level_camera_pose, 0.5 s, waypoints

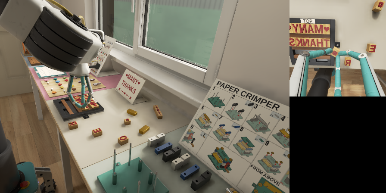R -242 422 723, 0 100 0, 14 0 -99, 15, tips 0 -25 200, 6 5 199, -7 5 200. Base. Camera 495, 4 44 90, 100 -9 0
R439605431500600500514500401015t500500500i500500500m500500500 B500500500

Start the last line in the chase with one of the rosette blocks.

R435605435499600500596501474001t500511497i497493498m503492498
